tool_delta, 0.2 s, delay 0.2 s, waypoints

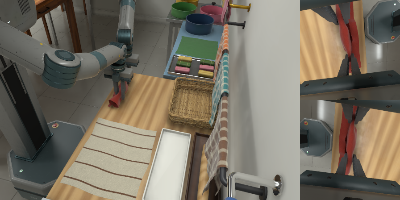R -127 770 886, 0 100 0, 97 0 -25, 20. L -103 772 1014, 0 100 0, -97 0 25, 9. Base. Camera 1616, 2 67 75, 100 -3 0

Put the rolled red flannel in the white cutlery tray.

R495512462499500501494 L505485461500500500498 B501500500
